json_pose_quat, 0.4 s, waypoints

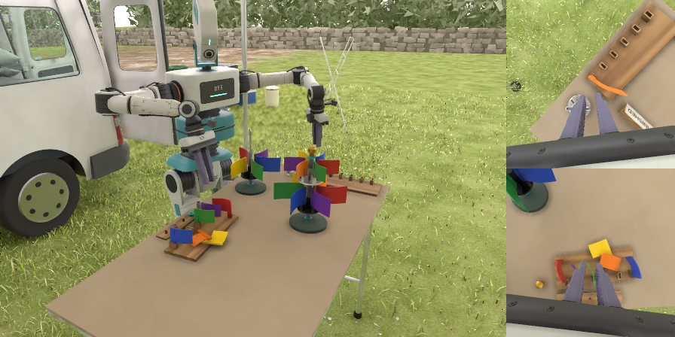R 487 -349 998, 29 2 -96, 8 -100 0, 20. L 478 333 968, -5 17 -98, 91 -40 -12, 20. Base. Camera 1439 -1085 1527, -65 66 -38, 71 70 -1
{"right": {"position": [0.487, -0.349, 0.998], "rotation": [0.006, -0.988, -0.040, -0.149], "gripper": 0.020}, "left": {"position": [0.478, 0.333, 0.968], "rotation": [0.085, -0.838, -0.539, -0.023], "gripper": 0.020}, "base": [0.000, 0.000, 0.000]}

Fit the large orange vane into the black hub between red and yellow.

{"left": {"position": [0.486, 0.356, 0.965], "rotation": [0.088, -0.701, -0.707, -0.044]}}
